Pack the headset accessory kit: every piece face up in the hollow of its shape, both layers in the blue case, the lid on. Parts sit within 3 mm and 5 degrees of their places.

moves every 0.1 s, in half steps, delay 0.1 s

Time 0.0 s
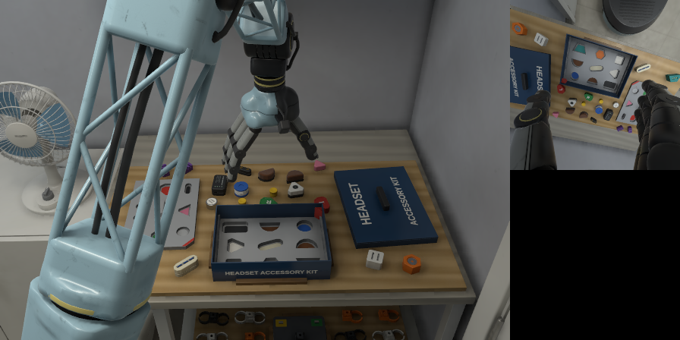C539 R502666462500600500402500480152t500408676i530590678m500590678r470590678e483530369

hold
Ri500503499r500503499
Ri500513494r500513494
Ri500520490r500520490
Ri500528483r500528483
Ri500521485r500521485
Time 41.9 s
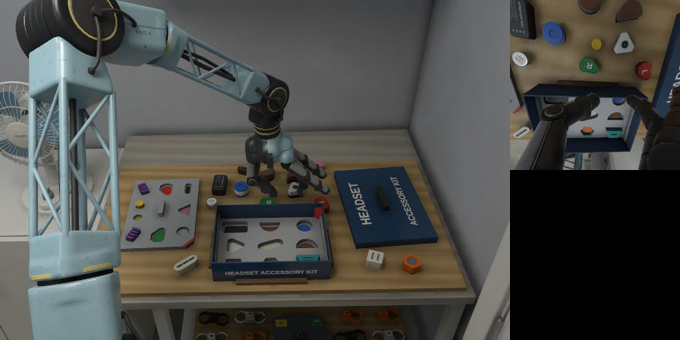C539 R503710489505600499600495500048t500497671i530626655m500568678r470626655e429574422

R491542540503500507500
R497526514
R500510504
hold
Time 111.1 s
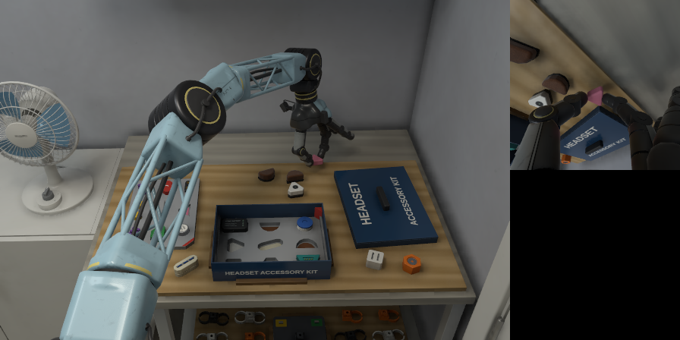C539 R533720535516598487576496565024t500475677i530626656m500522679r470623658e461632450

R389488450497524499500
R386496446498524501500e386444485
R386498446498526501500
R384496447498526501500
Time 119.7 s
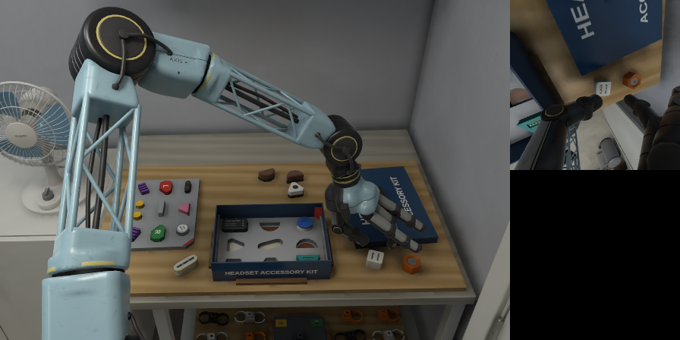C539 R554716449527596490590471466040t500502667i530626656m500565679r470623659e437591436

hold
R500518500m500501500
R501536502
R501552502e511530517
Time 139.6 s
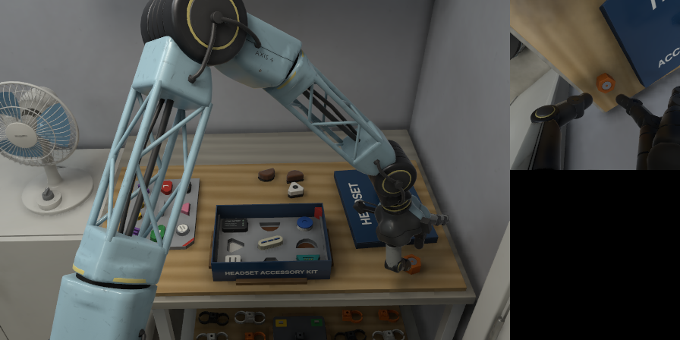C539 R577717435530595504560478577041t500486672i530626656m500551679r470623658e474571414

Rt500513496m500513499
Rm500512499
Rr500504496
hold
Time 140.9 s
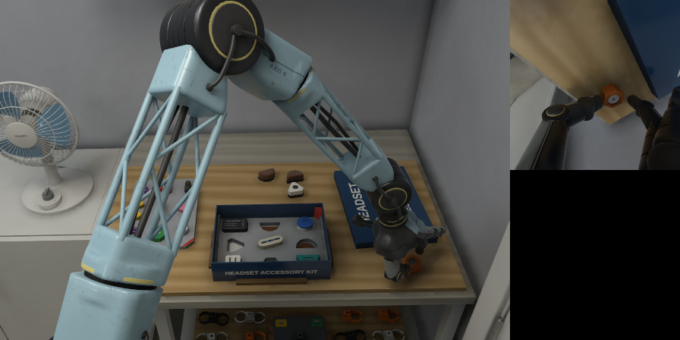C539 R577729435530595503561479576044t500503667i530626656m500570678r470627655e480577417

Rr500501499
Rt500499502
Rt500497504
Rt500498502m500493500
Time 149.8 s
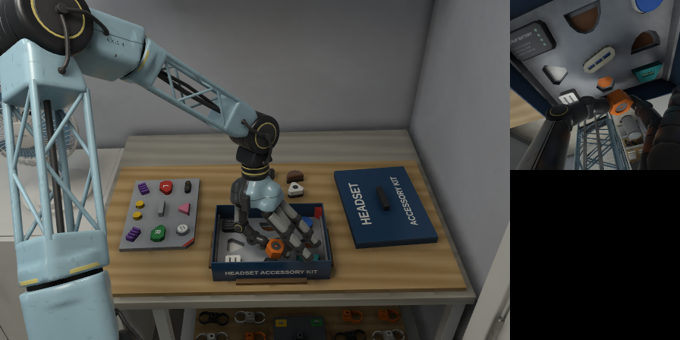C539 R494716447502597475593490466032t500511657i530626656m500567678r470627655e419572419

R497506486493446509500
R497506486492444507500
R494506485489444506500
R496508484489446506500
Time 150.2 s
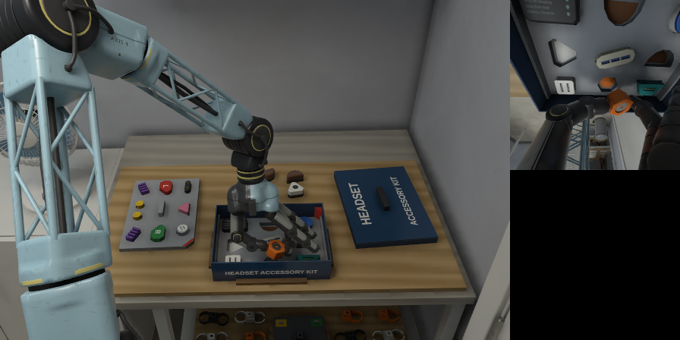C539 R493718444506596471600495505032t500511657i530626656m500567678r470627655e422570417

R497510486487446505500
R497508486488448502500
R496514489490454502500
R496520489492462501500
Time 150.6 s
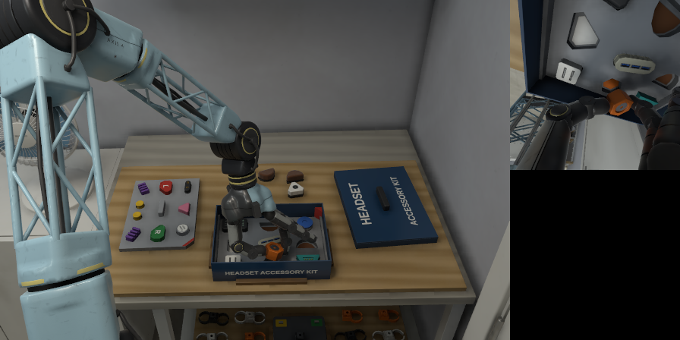C539 R493719441515593467591500542032t500511657i530626656m500567678r470627655e421569416

R497524493494478500500
R499522496m500492500
R500516496m500488501
hold
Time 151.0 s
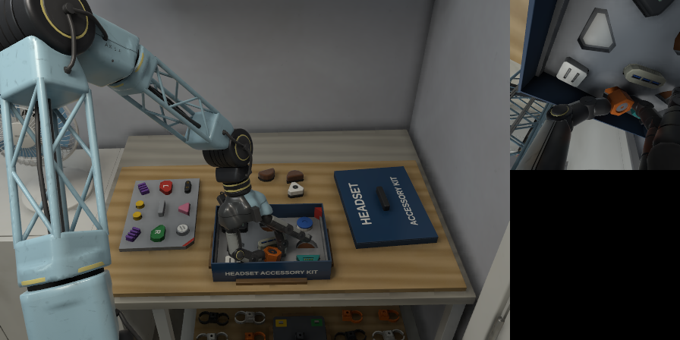C539 R493724440519592466584503555032t500514655i530626656m500569677r470627655e420571418

Rm500487501
hold
hold
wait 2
Rt500491509m500499501
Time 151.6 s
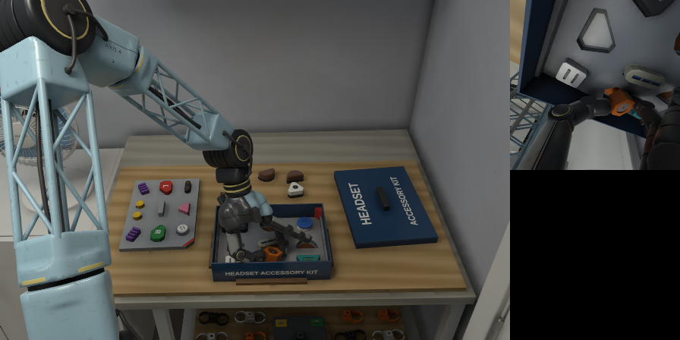C539 R493724440519592466584502554032t500514654i530626656m500570677r470627655e420571418

Rt500485512m500498502
Rt500487509m500495503
Rt500490505
Rt500492502m500498502
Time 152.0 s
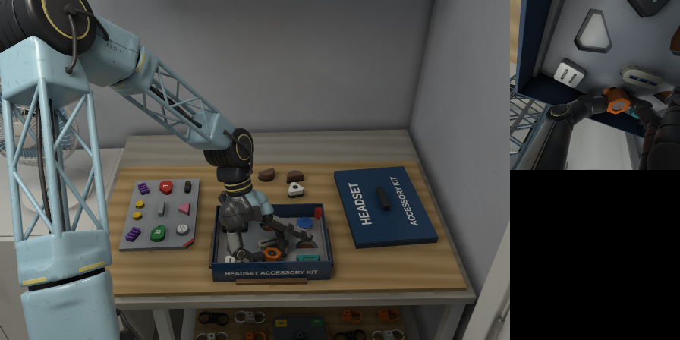C539 R493723441520592466584502554035t500508660i530626656m500567679r470627655e420571418

Rm500500501
Rt500489504m500502500
hold
hold
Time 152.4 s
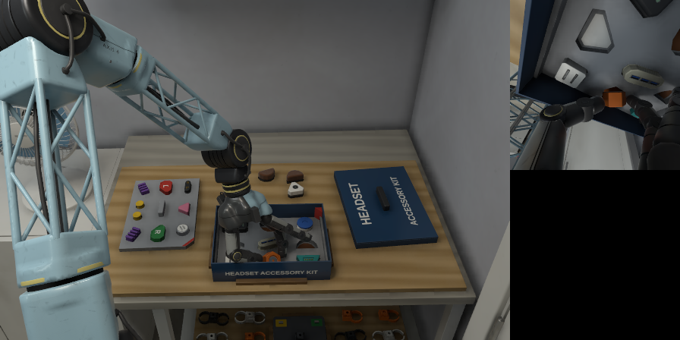C539 R493723441521592467584501554041t500503662i530626656m500568679r470627655e419571418

hold
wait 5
Rt500502503m500495500
Rt500509499m500494500
Rm500493500
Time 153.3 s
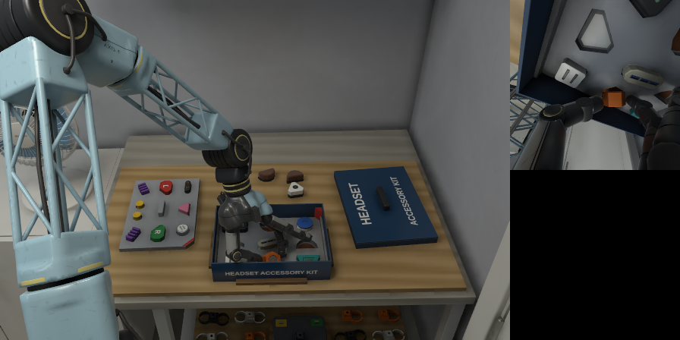C539 R493723441520592466584502554041t500503664i530626656m500568679r470627655e419571418

Rm500491500
Rt500504499m500488501
Rt500504499m500487501
hold
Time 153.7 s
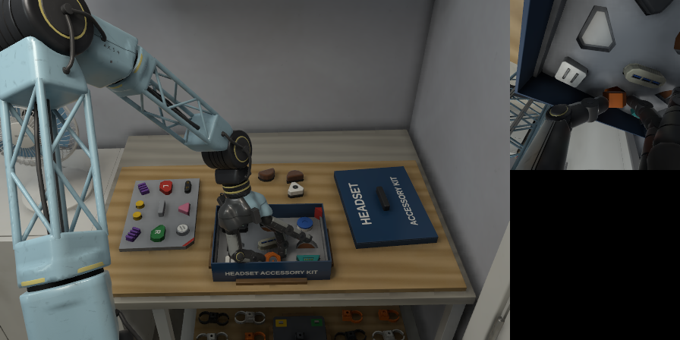C539 R493724440521592467584501555033t500511662i530626656m500567678r470627655e419571418

R499504498499500503500
Rt500504499
Rt500505499
Rt500506498
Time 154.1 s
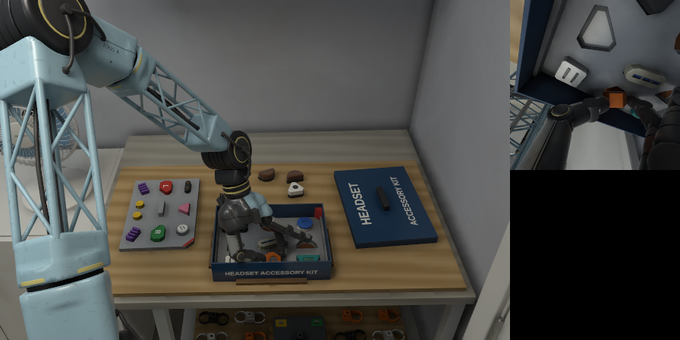C539 R493724440521592467583501555031t500513662i530626656m500567678r470627655e419571418

Rt500506498
R499500498t500506498
R500482500
R500462500m500487501e499482479
R502450499t500505498m500487501e497476474
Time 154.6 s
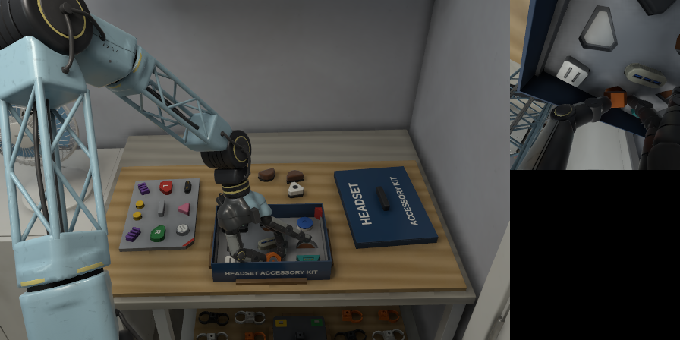C539 R492723440520592467583501555027t500516663i530626656m500566678r470627655e419570417

R499454498t500505498m500491499e497476474
R500472500t500503499m500501499e499486485
Rm500506499e500496496
Rm500508500
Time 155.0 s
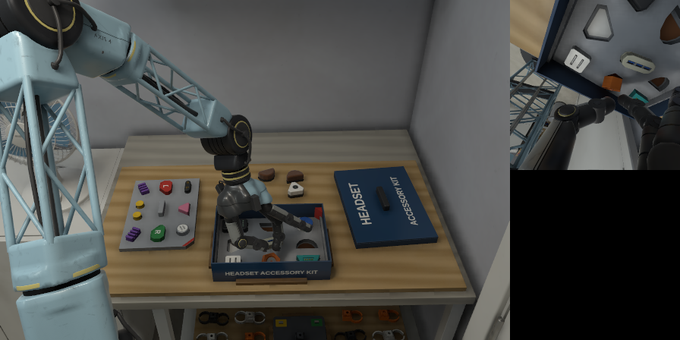C539 R493714440520592467584502555008t500521661i530626656m500553678r470627655e418565412

hold
R500496500500498500500t500483508i500498501m500473500r500498502
R501486502503484501500t500445516m500474500
R503474501505468502500t500448514r500498502
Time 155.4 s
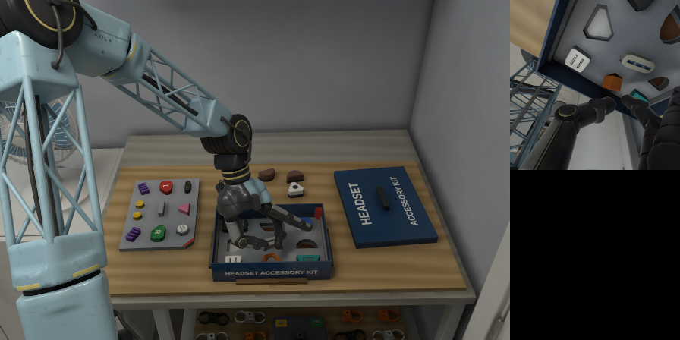C539 R493714440520592467583502555012t500519662i530625656m500554679r470627655e419565412

R506474498510442503500i500501500
R507482497514422503500t500479502
R508490499515416505500
R508494499514420508500
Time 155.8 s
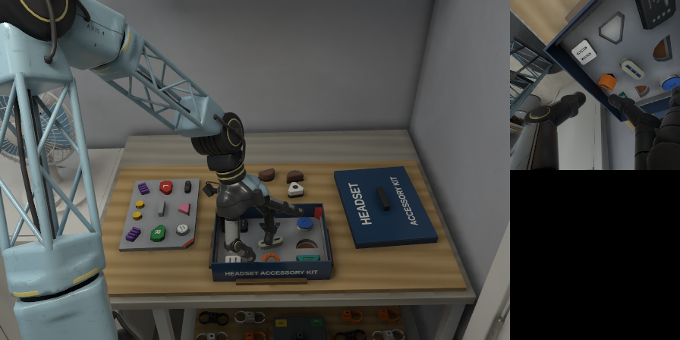C539 R494709440528594481557500582041t500469676i530626656m500534678r470625657e422556400

R509496501512428508500
R509494501507440508500e561468452
R508494499505448509500e550478462
R507498502505452509500e552482468
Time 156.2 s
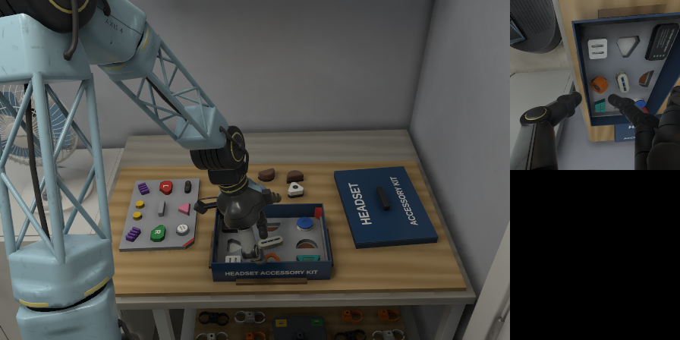C539 R495708441526596503508495600046t500464676i530625657m500534678r470625657e434547388

R508498499505454509500e556484468
R508498499503456509500e558488472
R507498502503458509500e559490474
R505498502503458507500
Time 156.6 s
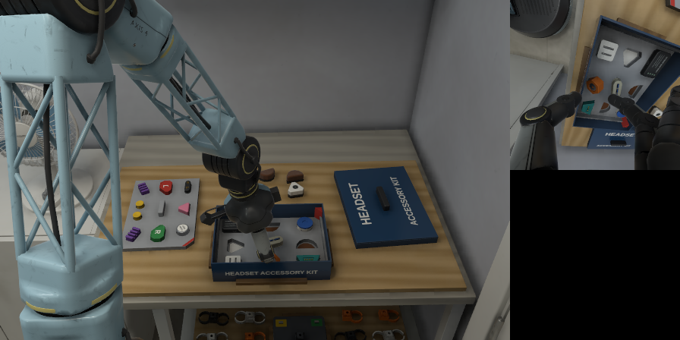C539 R497708441518597513475492596046t500464676i530625657m500534678r470625657e445544382

R507498502503458507500e554494478
R507498502501458508500e548498484
R505502502500458511500e546502491
R508504504500458511500
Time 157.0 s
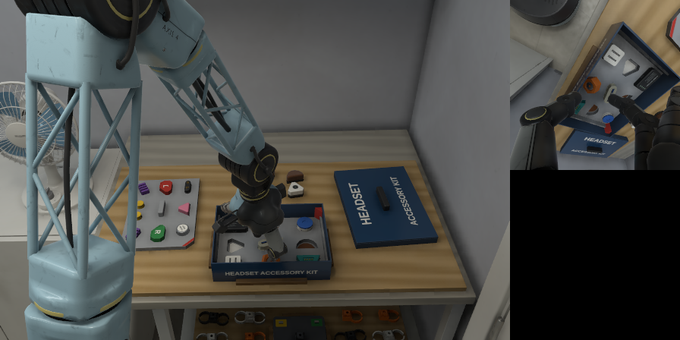C539 R498708441508598518447489584047t500464676i530625657m500534678r470625657e455542378

R508504504499458509500
R508504504499452509500
R508506505498438511500
R512510504494426513500
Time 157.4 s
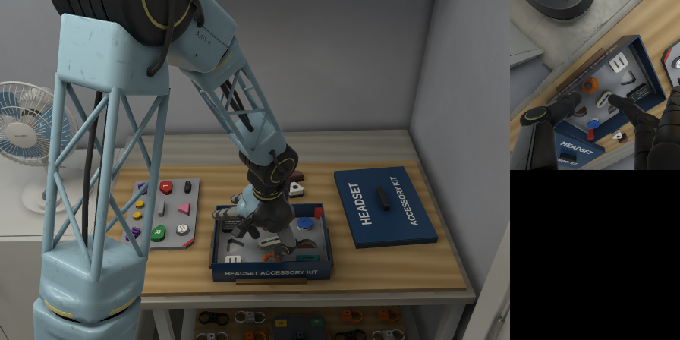C539 R499708442496598518424486564047t500464676i530625657m500534678r470625657e465544377

R515512507490420514500
R512514508490418512500e551534541
R509512507491432510500e536532538
R507510506492452507500
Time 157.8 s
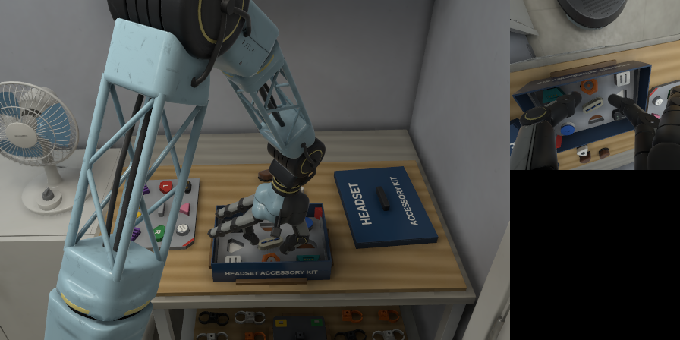C539 R501711443481598506403480515047t500464676i530625657m500534678r470625657e477549382

R503506503494474502500
R503502501498490501500
hold
hold
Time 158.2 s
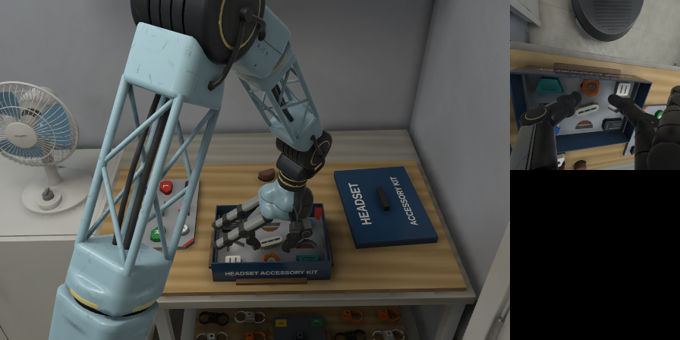C539 R502712444477597497403477492047t500464676i530625657m500534678r470625657e480553386

R499526498
R499550498502502499500
R499558498
R500544500
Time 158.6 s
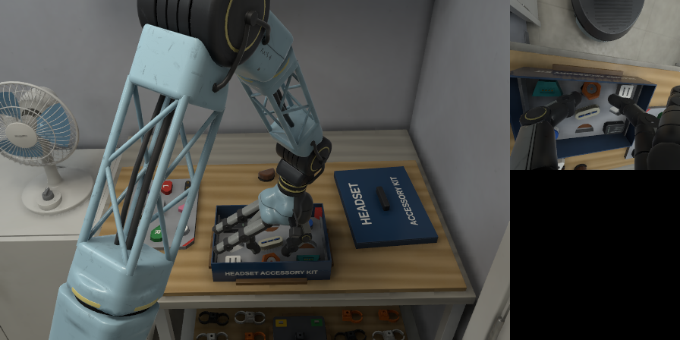C539 R502717444477597497403477493047t500464676i530625657m500534678r470625657e483555388

R498524501
hold
hold
Rt500505500i500501499m500492500r500503497
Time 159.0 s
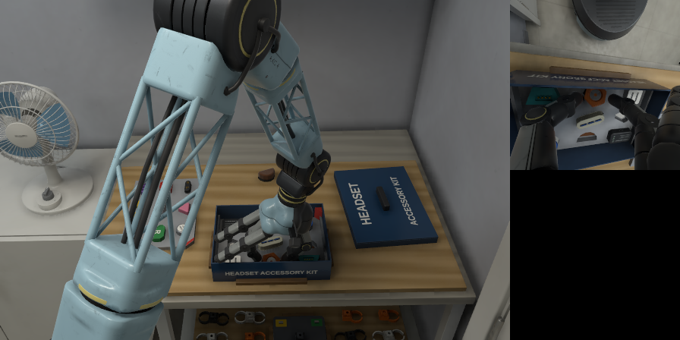C539 R502722444478598498403478493045t500465676i530625657m500534678r470625657e485558391

Rt500508500
Rt500511500m500492500
Rt500511501i500501499m500495500
R497504499m500492499
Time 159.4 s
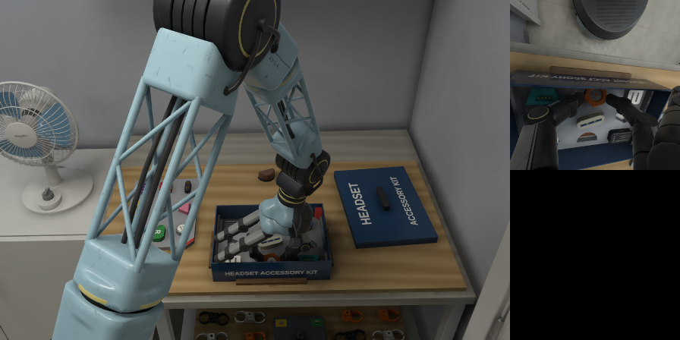C539 R502723444478598498403478493035t500470676i530626656m500529679r470626656e485558391

Rt500507500m500490498
Rt500504498m500488497
Rt500501497
Rt500498496
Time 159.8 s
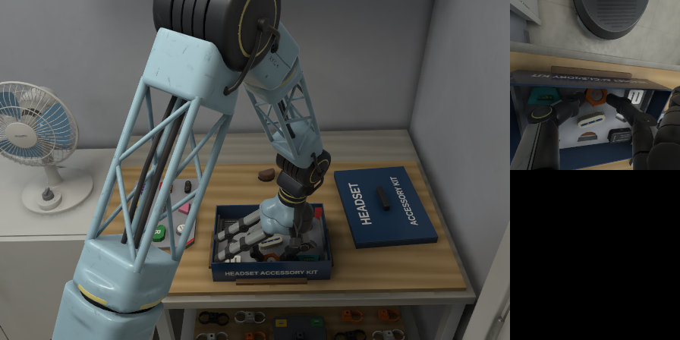C539 R502722444478598498403478493034t500471677i530626655m500529679r470626656e485558391

Rt500497496m500488497
hold
R500502500501500502500t500502502m500498500
Rt500506504m500498500
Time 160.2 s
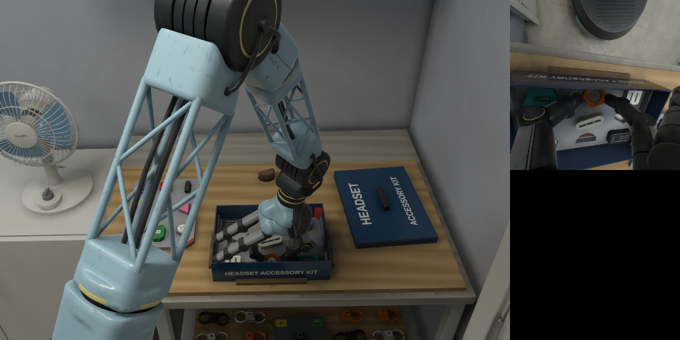C539 R501723444477597498403477493035t500467673i530626655m500525678r470626656e485558391

hold
R500500500t500506503m500495498
R498486501t500506501m500492497
R498466501498500501500t500505500m500490497
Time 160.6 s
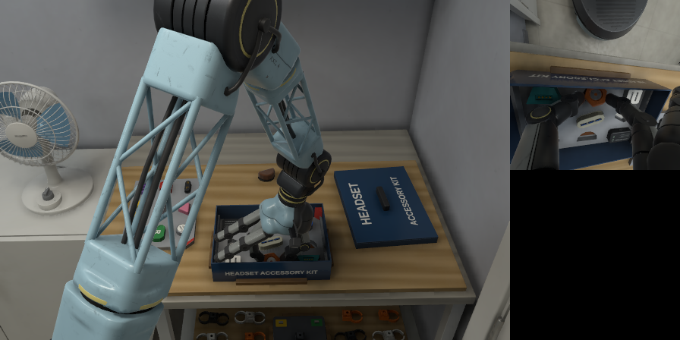C539 R502722444478597498403478493035t500470678i530626655m500528679r470626656e485558390

R499440503488506496500t500505497m500488497
R498432505474514493500t500500497
R498452511460522489500t500495497
R500482513449526489500t500495497m500488497
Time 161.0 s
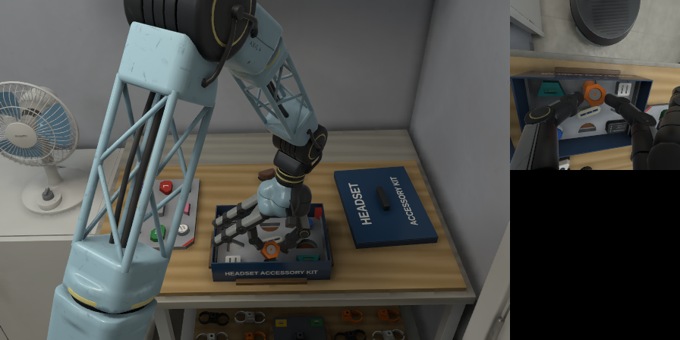C539 R502710444480597489402480502035t500467677i530626655m500525678r470626656e478554389

R500498513443526489500t500499497
R500502513440526493500
R502504512441524496500e494586605
R504506509452518499500
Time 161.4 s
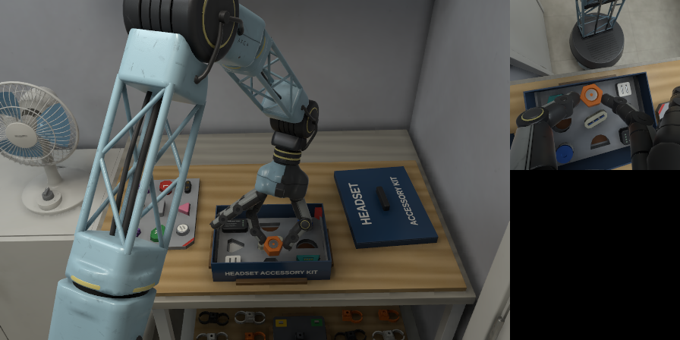C539 R502709446480587456404492526035t500462675i530626655m500520677r470626656e473563405

R502506506466512500500
R500502500481506501500
R500502500
hold
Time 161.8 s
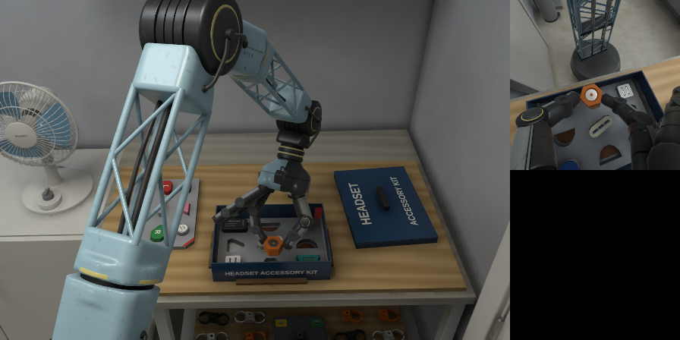C539 R502710447476577441406498535035t500462675i530626655m500520677r470626656e473575418

hold
R498520501501500502500
R496542501501500504500
R494556502500500504500
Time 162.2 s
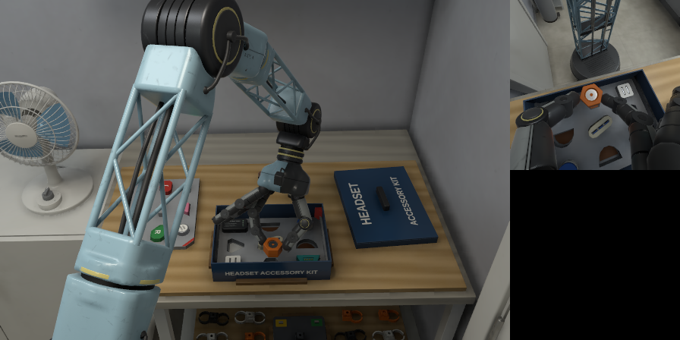C539 R502712447476577441406497534035t500462675i530626655m500520677r470626656e474576419

R494554502500500504500
R496544501
R498530501
hold
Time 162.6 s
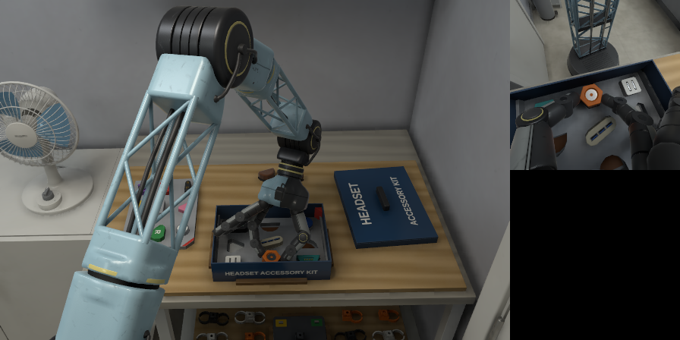C539 R501723447474576440406495534035t500462675i530626655m500520677r470626656e477583424

R500504500
hold
R500500500
Rt500494500m500507500
Rt500491500m500506499
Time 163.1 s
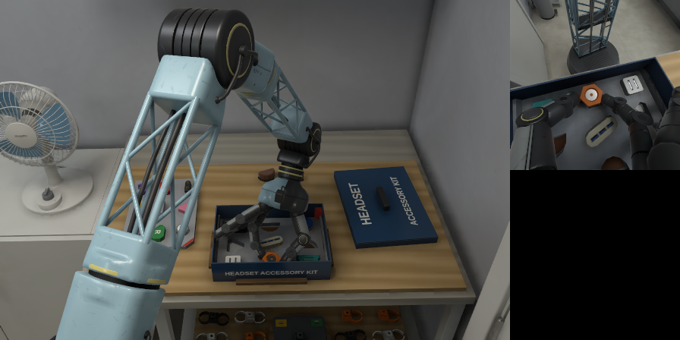C539 R501724447474576440406495534035t500462675i530626655m500520677r470626656e477584424

Rt500488500
Rt500495500m500504500
Rt500500501m500502501
Rt500503501m500501501
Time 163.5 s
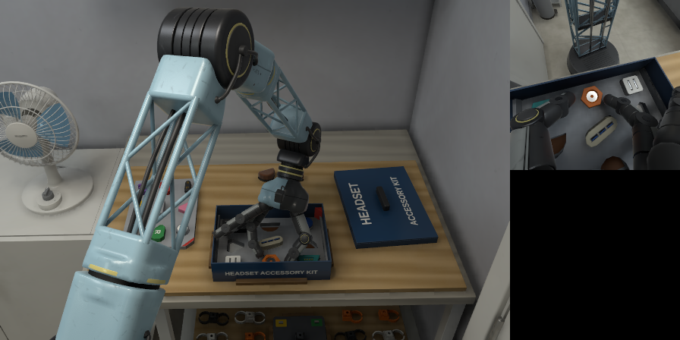C539 R501724447474576440406495534051t500452675i530626655m500526677r470626656e477584424

hold
hold
hold
hold
R500478500
